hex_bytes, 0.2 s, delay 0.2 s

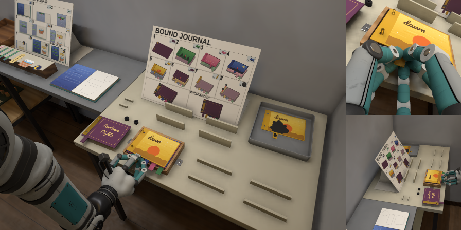R -140 669 444, 37 28 89, 71 53 -46, 10, tips 0 -14 145, 11 -4 145, 8 10 144, -7 10 144, -15 -4 146. Base. Camera 703, -2 72 70, 100 3 0

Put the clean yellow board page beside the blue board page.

7D87FB75D7D97DA7D5D218007EA80E8127F18008298328137E580F80C7FD7F980D800800800
